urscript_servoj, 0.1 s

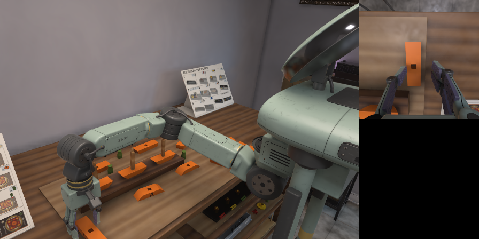R joints -11 103 -84 90 -78 96 -79, 526 457 61, 1 1 -100, -1 100 1, 58. Torso joints 590. Base. Camera -35 686 654, 63 -66 -41, -71 -71 6
servoj([-0.1881, 1.7967, -1.4686, 1.5651, -1.3527, 1.6688, -1.3741])
rq_move(131)
set_torso([0.590])
set_base([0.000, 0.000, 0.0000])

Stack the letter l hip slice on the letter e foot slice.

servoj([-0.1422, 1.7704, -1.4843, 1.6326, -1.3694, 1.6425, -1.3590])
set_base([0.000, 0.000, 0.0002])
